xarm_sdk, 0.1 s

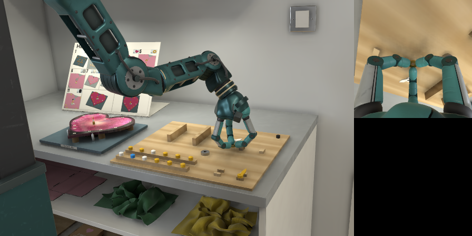R 489 -183 881, 0 0 -100, -11 99 0, 14, tips 0 -16 136, 13 8 136, -13 8 136. Base. Camera -411 -641 1314, 77 55 -32, 56 -82 -7
arm.set_servo_cartesian([489.4, -182.9, 881.4, 179.9, -0.1, -173.6])
arm.set_gripper_position(81)
arm.move_thumb(0.0, -15.5, 135.7)
arm.move_index(13.2, 7.6, 136.2)
arm.move_middle(-13.2, 7.6, 136.2)
base.move(0.0, 0.0, 0.0)

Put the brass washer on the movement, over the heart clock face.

arm.set_servo_cartesian([489.9, -147.7, 911.0, 179.9, 0.0, -172.0])
arm.set_gripper_position(0)
arm.move_thumb(0.0, -13.8, 134.8)
arm.move_index(9.2, 4.6, 133.0)
arm.move_middle(-9.2, 4.6, 133.0)
base.move(0.1, 0.0, 0.0)
